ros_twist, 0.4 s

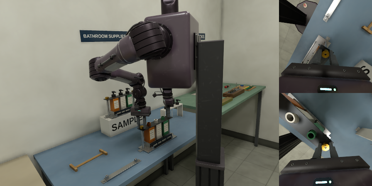R 178 -370 152, 0 1 -100, 43 -90 -1, 24. L 278 -141 152, 0 1 -100, 100 10 0, 24. Base. Camera -142 786 589, 40 -89 -22, -91 -40 -7

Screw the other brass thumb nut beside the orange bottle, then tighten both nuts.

right_twist: {linear: {x: -0.002, y: -0.001, z: -0.001}, angular: {x: 0.00, y: 0.03, z: -2.02}}
right_gripper: {position: 0.018}
left_twist: {linear: {x: 0.000, y: 0.000, z: -0.001}, angular: {x: -0.02, y: 0.03, z: -2.03}}
left_gripper: {position: 0.018}
cmd_vel: {linear: {x: 0.000, y: 0.000}, angular: {z: 0.000}}
